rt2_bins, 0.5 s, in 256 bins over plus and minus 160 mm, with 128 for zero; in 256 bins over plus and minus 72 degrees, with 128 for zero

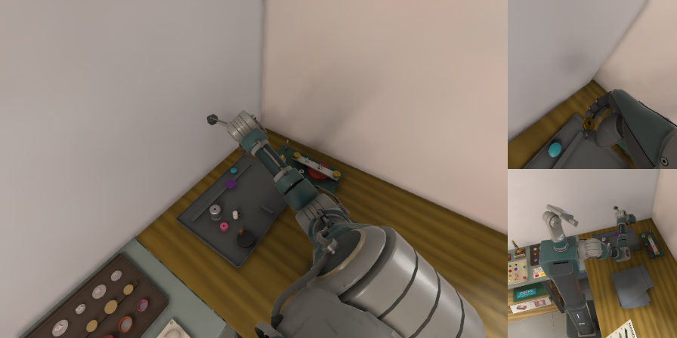R 571 -487 103, 14 1 -99, 42 -91 5, 19, tips 14 27 125, 25 61 126, 6 62 125, -10 41 57, -22 41 52. Base. Head -46 48. Camera 108 -61 683, 47 -48 -75, -72 -70 0

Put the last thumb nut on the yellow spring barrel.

0 110 108 139 128 128 165 244 128 128 128 128 128 128 128 128 128 128 130 127 128 129 127 128 128 128 128 128
